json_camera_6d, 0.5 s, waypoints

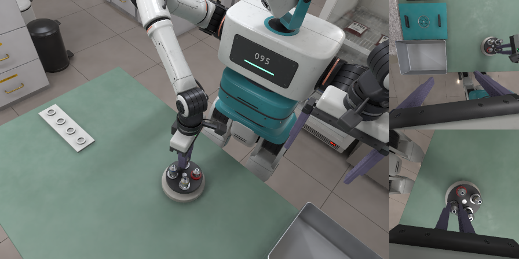R -31 96 878, -10 62 78, -42 68 -60, 22. L 270 65 614, -10 62 78, -80 -51 31, 128. Base. Camera 824, 10 -62 -78
{"right": {"position": [-0.031, 0.096, 0.878], "rotation": [0.901, 0.386, -0.198, -0.423, 0.680, -0.598], "gripper": 0.022}, "left": {"position": [0.270, 0.065, 0.614], "rotation": [-0.588, 0.595, -0.548, -0.803, -0.512, 0.306], "gripper": 0.128}, "base": [0.000, 0.000, 0.000]}

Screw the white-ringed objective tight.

{"right": {"position": [-0.031, 0.094, 0.878], "rotation": [0.915, 0.362, -0.175, -0.391, 0.694, -0.605], "gripper": 0.036}, "left": {"position": [0.270, 0.064, 0.614], "rotation": [-0.588, 0.595, -0.548, -0.803, -0.512, 0.306], "gripper": 0.128}, "base": [0.000, 0.000, 0.000]}
